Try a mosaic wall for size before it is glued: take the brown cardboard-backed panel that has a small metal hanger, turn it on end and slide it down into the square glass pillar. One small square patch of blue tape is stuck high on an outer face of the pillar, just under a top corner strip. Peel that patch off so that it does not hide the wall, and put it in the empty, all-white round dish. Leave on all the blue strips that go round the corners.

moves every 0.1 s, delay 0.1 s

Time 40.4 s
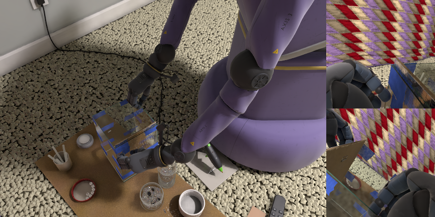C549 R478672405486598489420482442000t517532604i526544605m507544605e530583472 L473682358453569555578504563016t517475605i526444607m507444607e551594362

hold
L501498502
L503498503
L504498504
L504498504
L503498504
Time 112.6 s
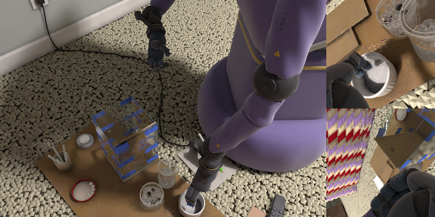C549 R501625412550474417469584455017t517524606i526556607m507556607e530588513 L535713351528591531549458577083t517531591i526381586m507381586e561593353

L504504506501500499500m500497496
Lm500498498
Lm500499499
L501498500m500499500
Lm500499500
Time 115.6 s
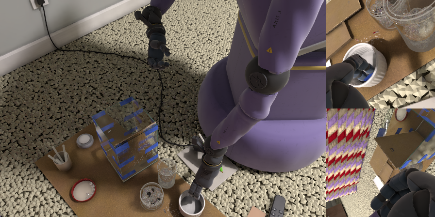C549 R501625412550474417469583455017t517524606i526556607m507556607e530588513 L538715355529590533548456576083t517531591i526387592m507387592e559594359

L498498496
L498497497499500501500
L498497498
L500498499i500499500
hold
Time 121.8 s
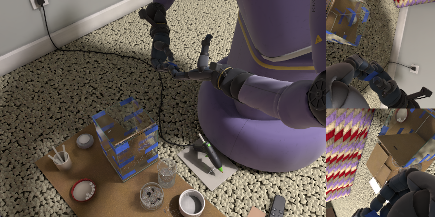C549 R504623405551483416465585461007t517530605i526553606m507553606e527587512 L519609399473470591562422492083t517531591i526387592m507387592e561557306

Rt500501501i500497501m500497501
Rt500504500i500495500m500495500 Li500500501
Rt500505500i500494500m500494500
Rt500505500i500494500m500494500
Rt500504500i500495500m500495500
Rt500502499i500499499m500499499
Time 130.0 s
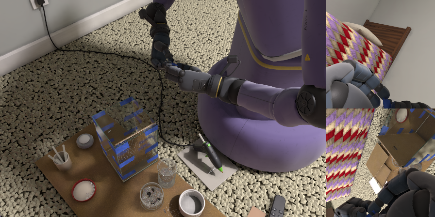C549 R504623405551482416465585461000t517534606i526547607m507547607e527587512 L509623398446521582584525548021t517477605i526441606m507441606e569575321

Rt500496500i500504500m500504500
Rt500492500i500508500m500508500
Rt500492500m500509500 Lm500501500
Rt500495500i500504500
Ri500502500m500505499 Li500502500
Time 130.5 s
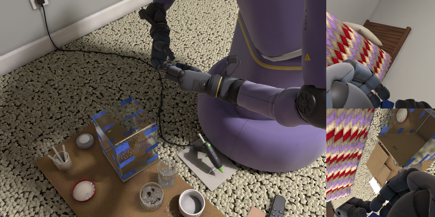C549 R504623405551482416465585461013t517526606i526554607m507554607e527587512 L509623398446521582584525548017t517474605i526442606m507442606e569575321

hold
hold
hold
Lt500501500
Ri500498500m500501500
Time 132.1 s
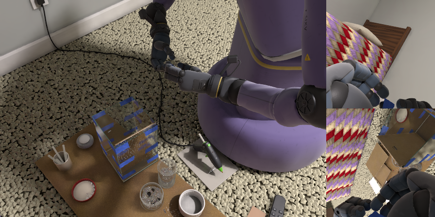C549 R504623405551483416465585461014t517525606i526555606m507555606e527587512 L509623398446521582584525548028t517481605i526438606m507438606e569575321

L501499500498499503500
L501500501495499506500t500505500i500496500m500496500
L501500501491499510500t500503500
L501499500489499514500
L501500500488499515500i500499500m500499500
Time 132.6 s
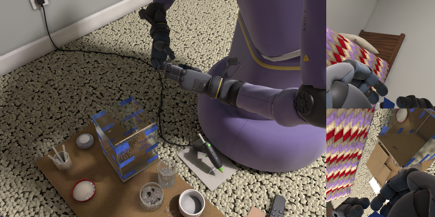C549 R504623405551482416465585461014t517525606i526555606m507555606e527587512 L509623398442522579579540547037t517486605i526434606m507434606e569577323

L501501501488498514500t500499500i500501500m500501500
L501501500489498514500
Rm500501501 L501500500492499511500i500501500m500501500
L500499501496500505500
hold
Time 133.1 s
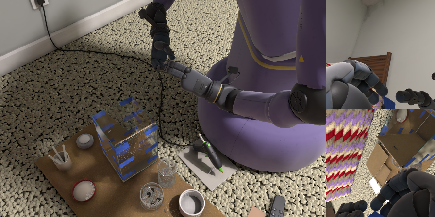C549 R504623405551482416465585461015t517525606i526555607m507555607e527587512 L509624398435522573565565539036t517486605i526434606m507434606e569580327

Rm500501500
hold
L500498499502499498500t500497500i500502500m500501500
L499498499505498495500t500495500i500503500m500502500
L499498499505498495500t500498500i500501500m500501500
Lt500501500
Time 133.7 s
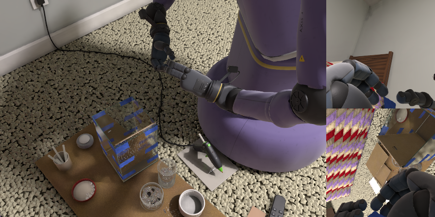C549 R504623405551482416465585461015t517525606i526555607m507555607e527587512 L509624398435521573567562542033t517483605i526435606m507435606e570580327

L500499500500500499500t500502500
Lt500501500
Lt500495500i500503500m500502500
Lt500498500i500502500
Lt500497500i500502500m500501500
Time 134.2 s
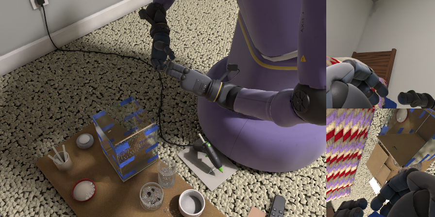C549 R504623405551482416465585461015t517525606i526555607m507555607e527587512 L509624398435522573568559543032t517483606i526436606m507436606e570580327

Lt500498500i500503500m500503500
Lt500497500i500502500m500501500
Lt500499500i500502500m500502500
Lt500497500i500502500
Lt500498500i500503500m500503500
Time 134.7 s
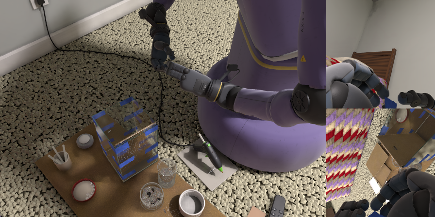C549 R504623405551482416465585461015t517525606i526555607m507555607e527587512 L509624398435522573568559543024t517479606i526439606m507439606e570580327

Lt500497500i500502500m500501500
Lt500496499
Li500502499m500501500
hold
hold
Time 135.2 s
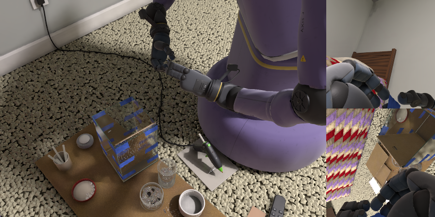C549 R504623405551482416465585461015t517525606i526555607m507555607e527587512 L509624398435522573568559543018t517475605i526442606m507442606e570580327

L503497497i500501500
L505496493t500503500i500499500m500498500
L506495491t500506501i500496501m500496501e498494492
L506494493501500499500t500507501
L504494495504499494500
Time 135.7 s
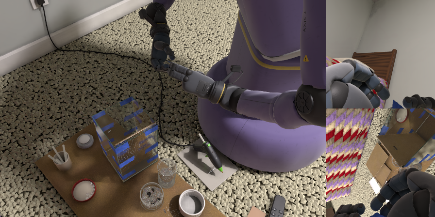C549 R504623405551482416465585461015t517525606i526555607m507555607e527587512 L510623395435522573568559543020t517477605i526441606m507441606e570578324

Rt500499500i500502500m500503500 L502495499507497488500t500501500i500499500m500499500
R501498501m500504500 L500497500508497485500
R501497501t500497500i500504500m500506500 L500498501509497484500t500497500i500501500m500501500
R501497501t500497500m500505500 L500498501509496484500t500495499i500503499m500502499
R501496501t500496500i500503500m500506500 L500497501509496484500t500498500i500503500m500503500
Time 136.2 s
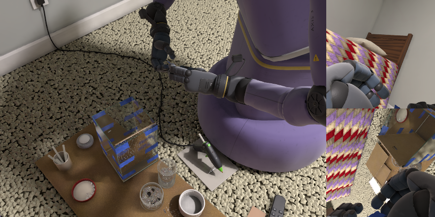C549 R504623405551483416465585461019t517524606i526558607m507558607e527587512 L511622394437527573577537552026t517480605i526439607m507439607e573574321

R501496502m500505500 L500497502509497485500t500497499i500503499
R502496501t500496500i500503500m500506500 L500498502508497485500t500499500i500503500m500503500
R502497501m500506499 L499498501508497484500t500498500m500501500
R501497501 L500498501509497484500i500502500m500502500e497494494
Ri500499500 L500498501509497485500i500502500m500501500
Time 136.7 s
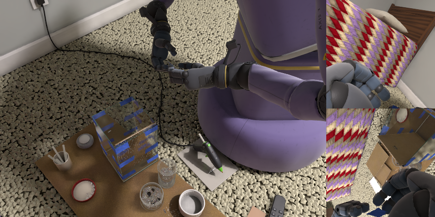C549 R505621406551483416465585461031t517519606i526565606m507565606e527587514 L511621395443533575579499561018t517476605i526443606m507443606e575571318

Rt500499500m500502500 L499497501508496485500t500498500i500502500m500502500
L500497501508496485500m500501500
Rm500501500 L500498500509497484500m500501500
L500498501509497484500t500498500i500502500m500501500
Rm500500499 L499498502508497486500t500502500i500499500m500499500
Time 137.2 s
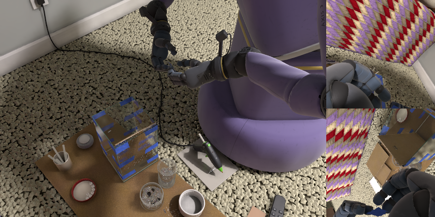C549 R505621406551483416465585461032t517518606i526565606m507565606e527587514 L511621395448537577570466563014t517474605i526445606m507445606e573568315

Rm500500499 L500498501505498492500t500498500i500502500m500501500
Rm500499500 Lt499501500i500499500m500499500
Lt500497500i500503500m500501500
Lt500496499i500503499m500501500
hold
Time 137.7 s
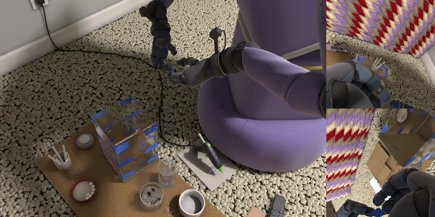C549 R505621406551483416465585461031t517518606i526564606m507564606e527587514 L511620396450537578564455562012t517473605i526446606m507446606e572567313

L500499501t500501500i500499500
L498501504t500499500i500502500m500501500
L496503506t500499501m500503500
L496503507t500500501i500501500m500501500
Rm500499500 L497502506t500499501i500502501m500502501
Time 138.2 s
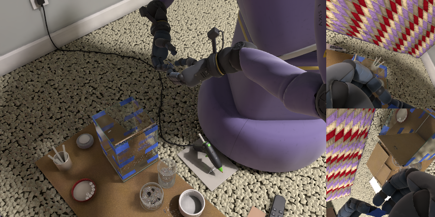C549 R505621406551483416465585461031t517518606i526564606m507564606e527587514 L510621397450537578564455562008t517471605i526448606m507448606e571568315

L498501503t500499500i500502500m500501500
L500500501t499500500i500499500m500499500
Lt500499500i500501500m500501500
hold
Li500501500m500501500
hold
Lt500495500i500505500m500505500
hold
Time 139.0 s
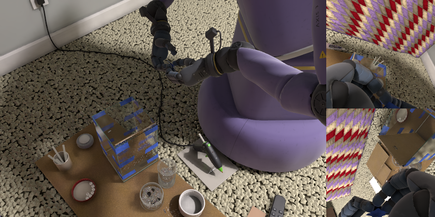C549 R505621406551483416465585461030t517518606i526563607m507563607e527587514 L509622399450537578564455562004t517470606i526450606m507450606e571570316

Lt500495500
Lt500499500i500500499m500499500
Lt500499499
hold
hold
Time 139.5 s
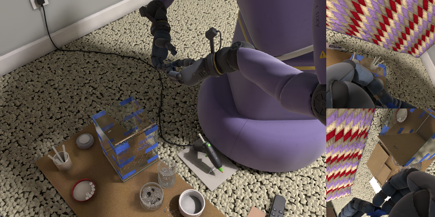C549 R505621406551483416465585461030t517518606i526563607m507563607e527587514 L509622399450537578564455562000t517467606i526452607m507452607e571570316

Li500502500m500501500
Lt500499500
hold
Lt500498500
hold
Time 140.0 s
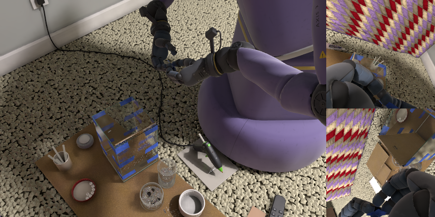C549 R505621406551483416465585461030t517518606i526563607m507563607e527587514 L509622399450537578564455562000t517468606i526453607m507453607e571570316

hold
R500499500504499494500
R498499499508497487500e482491496
R497499499510497485500
R498500499510497485500
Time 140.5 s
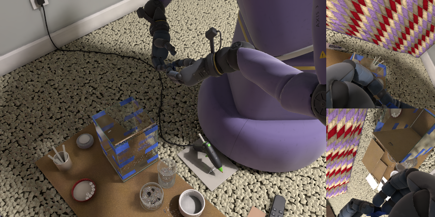C549 R504621405551482416474590466030t517518606i526563607m507563607e523585513 L509622399450537578564455562000t517467606i526453607m507453607e571570316

R498500499509497485500
R498501499509497485500
R499500499510496485500m500501500
R498500499510496486500
R498501499510497486500
